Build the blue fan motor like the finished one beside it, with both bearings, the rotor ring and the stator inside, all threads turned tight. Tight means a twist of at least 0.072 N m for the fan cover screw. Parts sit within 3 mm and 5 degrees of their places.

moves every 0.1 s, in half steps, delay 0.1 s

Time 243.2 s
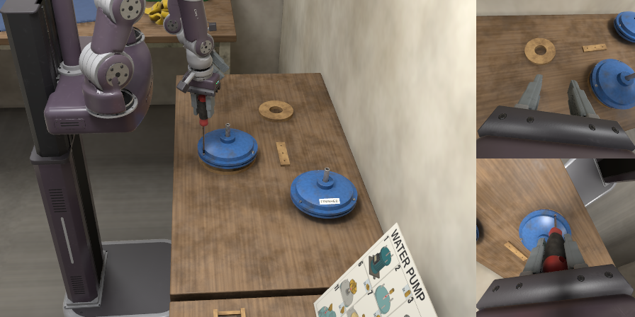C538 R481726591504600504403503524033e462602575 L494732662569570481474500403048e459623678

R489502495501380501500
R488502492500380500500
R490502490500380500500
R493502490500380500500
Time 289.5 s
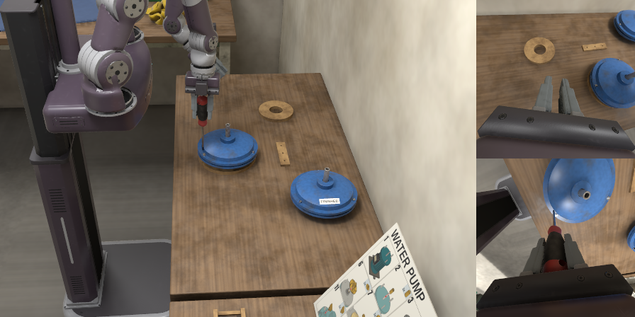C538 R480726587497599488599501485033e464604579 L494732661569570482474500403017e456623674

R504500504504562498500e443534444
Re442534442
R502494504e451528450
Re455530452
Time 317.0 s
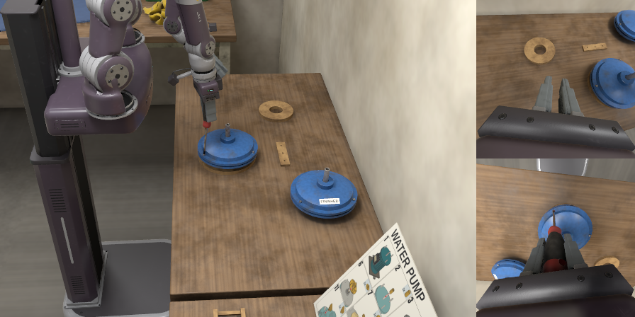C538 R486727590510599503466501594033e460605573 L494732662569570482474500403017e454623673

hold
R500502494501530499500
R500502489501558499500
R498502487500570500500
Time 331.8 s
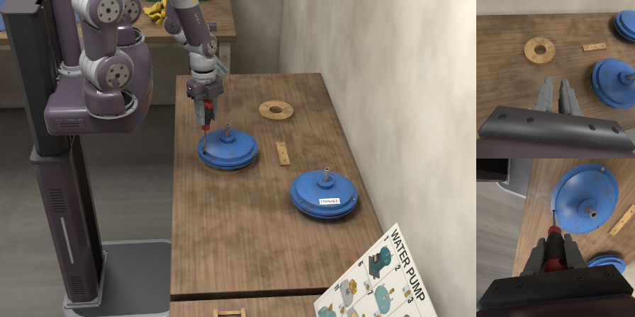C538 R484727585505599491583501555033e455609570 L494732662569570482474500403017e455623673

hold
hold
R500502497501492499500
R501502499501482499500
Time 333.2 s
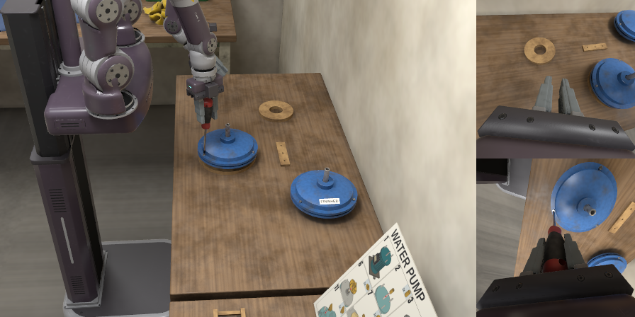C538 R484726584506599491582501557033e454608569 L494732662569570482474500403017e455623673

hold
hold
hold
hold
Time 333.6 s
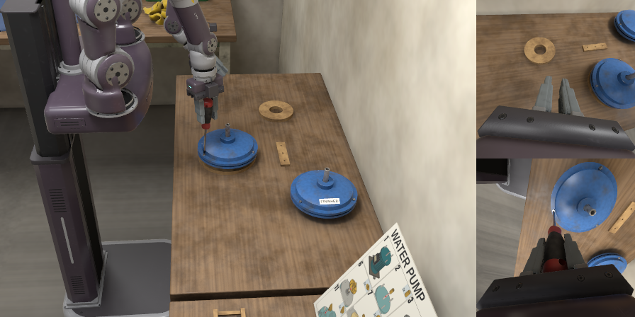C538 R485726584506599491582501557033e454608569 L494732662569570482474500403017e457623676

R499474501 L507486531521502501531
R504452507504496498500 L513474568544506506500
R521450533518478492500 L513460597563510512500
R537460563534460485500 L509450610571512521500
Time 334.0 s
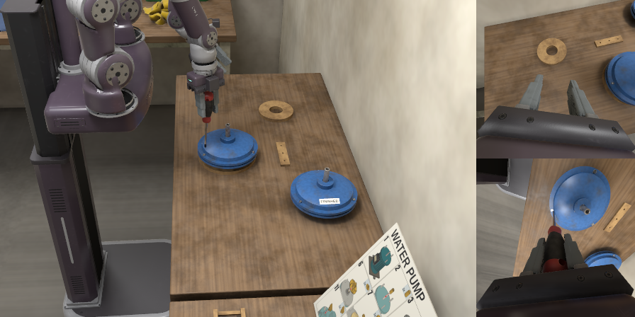C538 R485720586507600494581498559033e452605567 L496729671566574494471519406048e455618673

R549468579540454475500 L500446605566514529500
R553472581540454469500 L488450591556514534500
R549474574536456468500 L479458563539514537500
R541476564530462471500e477538478 L467472521517516541500
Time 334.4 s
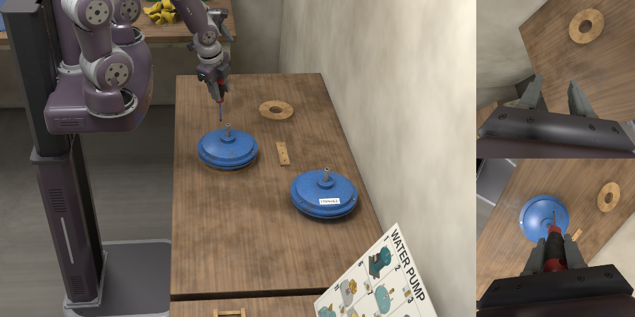C538 R495714603521595525555468577033e449604564 L495719692551583522454548426048e447607665

R536478558526468472500e485536486 L460482493503518544500e518454504
R537478557526468472500e501526496 L457486484497520547500e529456511
R541476561527468468500e510522501 L454488467486524547500e505472494
R543474562527470462500e511528503 L448480451477528547500e491480486
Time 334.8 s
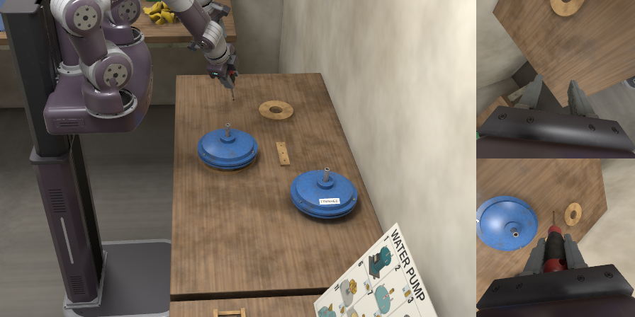C538 R503709616529582549526444579033e447610561 L487715691525595518431531434048e448598663

R541472564527470457500e510540504 L446474435469530545500
R544464572531466450500e513554507 L477466423464538529500e498496496
R549462579534466444500e526560513 L522458410458546507500e504490493
R546466568527474448500e532548519 L564452406457550481500e508494500
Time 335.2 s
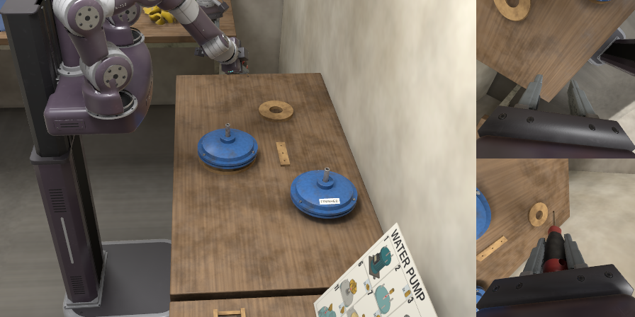C538 R512703631538559572487427567033e450618562 L481710677503600492413499451048e446595660

R535476550522484460500e530532520 L589450411458548463500e508496497
R516486526512492478500 L601444419465548447500e504502498
R502494507505496491500 L601438428471546440500e503506497
L587440440480538443500
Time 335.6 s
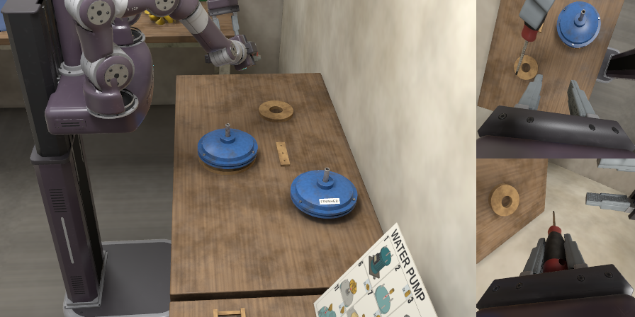C538 R519699640541540582463425555033e455625566 L500699660522590463403517484048e448594659

L568448451486530451500
L544478465491518469500
L525510474
L515524478
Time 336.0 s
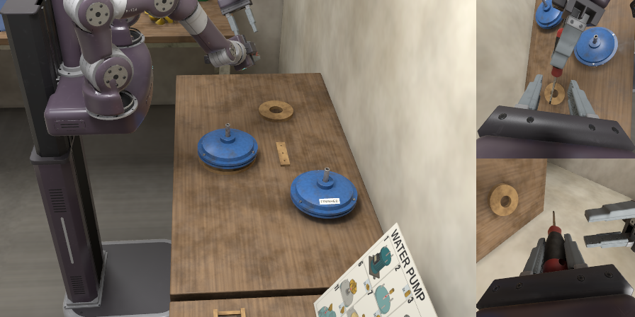C538 R518699640541539582463425554033e455626566 L513692651538578451410543499048e449595658

L511522483
R497496497 L505512489
hold
hold
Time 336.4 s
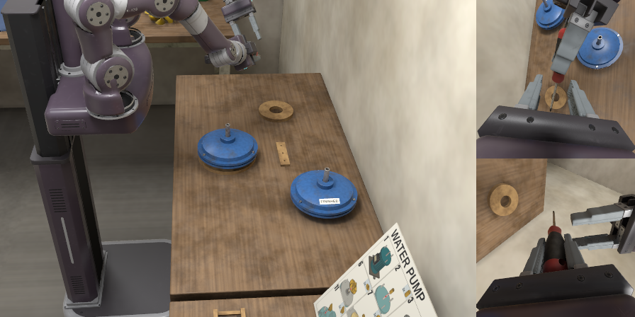C538 R518699640541539582463425554033e455626566 L516696649538578451410543498048e453598658

R499498499
L498502496
L501518484
L503534473501500499500
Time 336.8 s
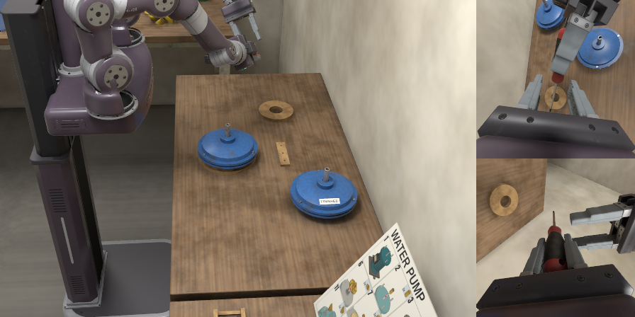C538 R518699640541539582463425554033e455626566 L516697648539578451410543498048e453598658

L508538471
L509532476
L505516486
hold
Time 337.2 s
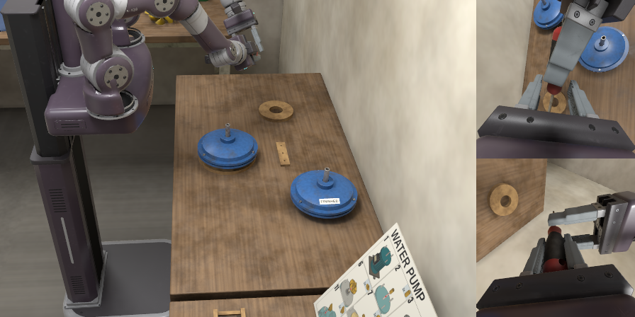C538 R519699640541539582463425554033e455626566 L518705643539578451410544498048e458602657

L499498499
L499498499500500500460
L499498499500500500460
L499498499501500499464
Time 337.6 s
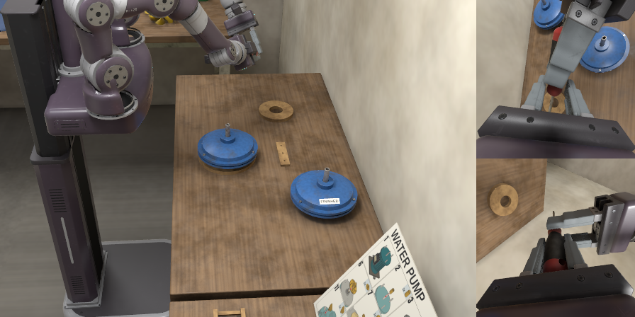C538 R518699640541539582463425554033e455626566 L518705643539578451410544498027e459602657

hold
hold
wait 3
R499498499500502500523
hold
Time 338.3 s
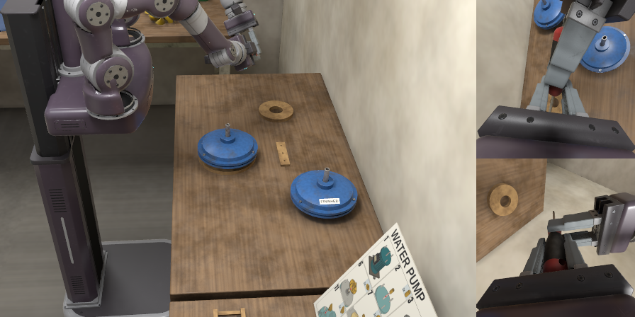C538 R518699640541539583462425554033e455626566 L518705643539578451410544498027e459602657

hold
hold
R494494489e501490496
R489482471e500472489 Le500500500
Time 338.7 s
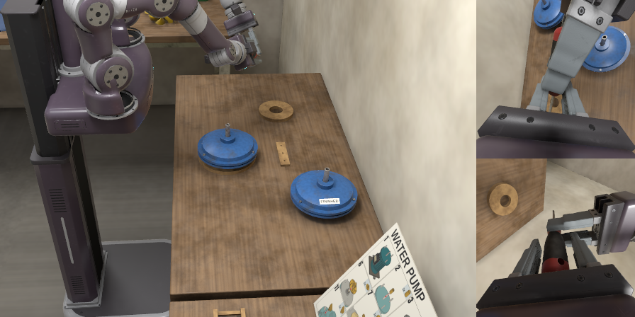C538 R518699640541539582463425554056e455626566 L518705643539578452410544499027e459602657

R485470452e495456479 Le497502500
R478462436e491446472 Le496502499
R478460433e491444472 Le497500497
R482468447
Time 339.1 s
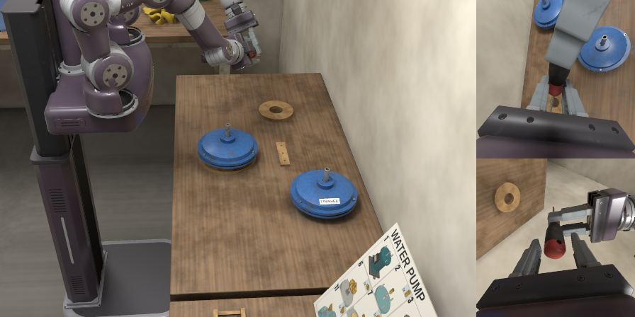C538 R516695633541539582463425554056e454617562 L518705643539578452410544499027e459602657

R489480468
R495490485
hold
hold
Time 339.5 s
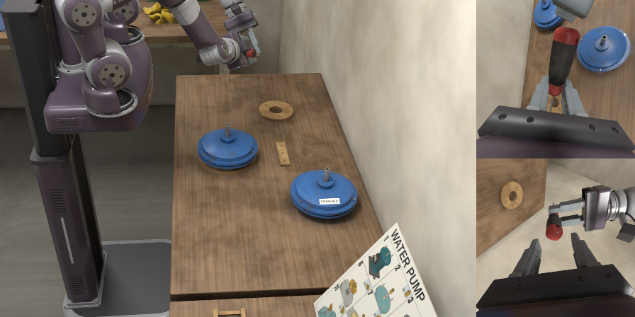C538 R514689623541539582463425555056e451612558 L518705643539578452410544499027e459602657

hold
R496494499496490507500 L504488498499500501500
R494492497490480513500 L511482500
R494492495488478516500 L510486498
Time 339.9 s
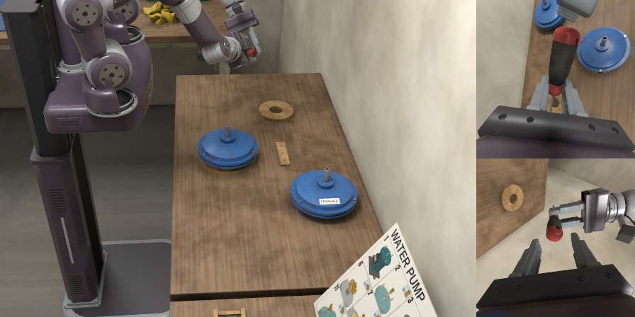C538 R513688623536542583463425554056e452611558 L519704643539578451410544498027e459602657

R494492495489482514500
R496494496495488509500
hold
hold
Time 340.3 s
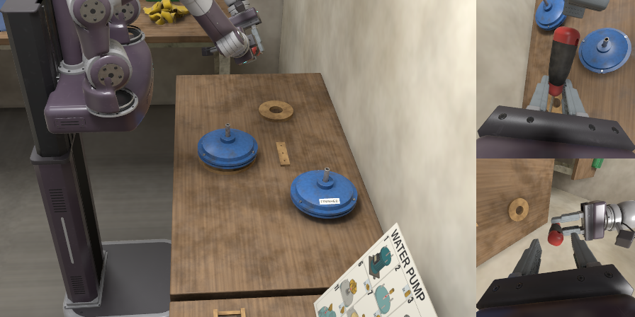C538 R513688623523550584463425555056e456608558 L520703643539578451410543498027e459602657

R497498500500500500500
R499498499
hold
hold
hold
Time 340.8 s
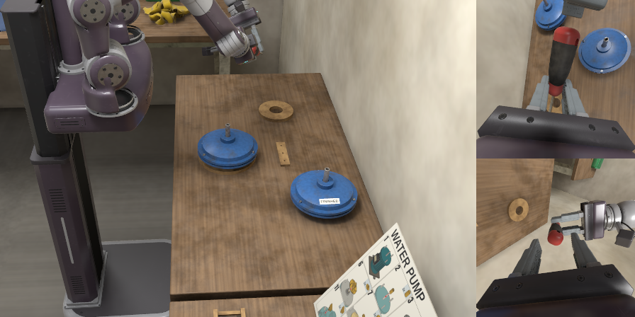C538 R513688623523550584463425555056e456608558 L520703643539578451410543498027e459602657

R500508514
R507518531503500500500
R511524541
R513524542
R511524541501500499500
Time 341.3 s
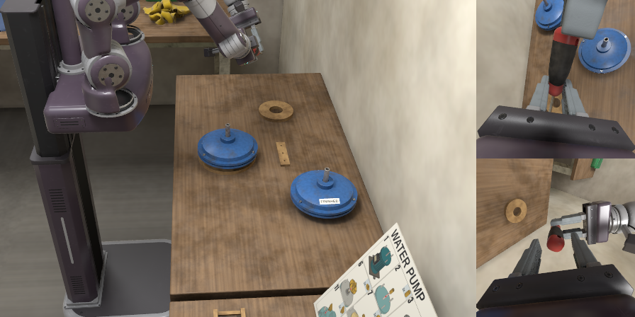C538 R515691628522549584463424554056e460611561 L520703643539578451410543498027e459602657

R508522538
R507520534
R506514528
R505508515
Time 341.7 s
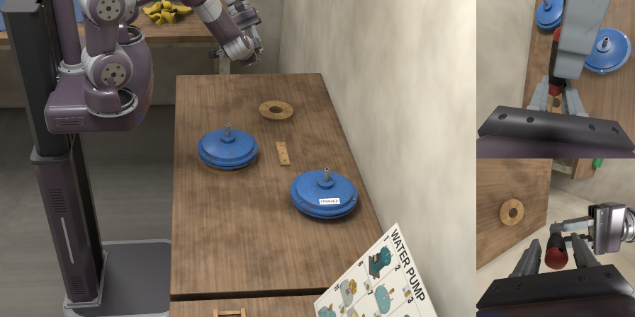C538 R517696637522549584463424554056e463616566 L520703643539578451410543498027e459602657

hold
hold
R497496497500500500460
R497496497500500500460
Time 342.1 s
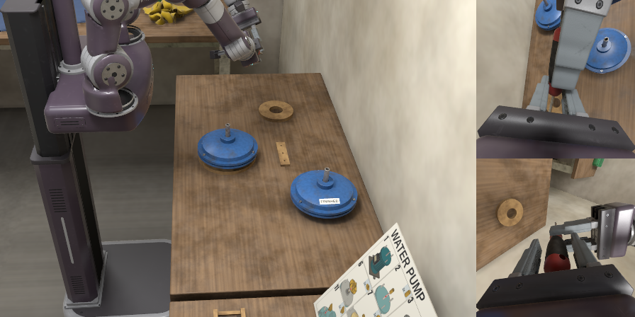C538 R518698639523549584463424554056e464618568 L520703643539578451410543498027e459602657

R499498499500500500460
R499498499500500500490
R499498499500500500490
R497498497501500499490
hold
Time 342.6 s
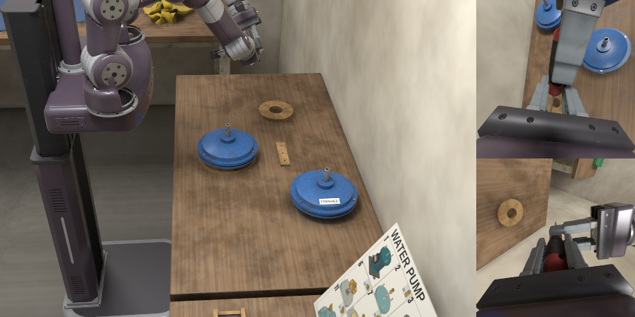C538 R518698639523549584463424554033e464617568 L520703643539578451410543498027e459602657

hold
R499498499500500500500 L497496500497500500500
hold
hold
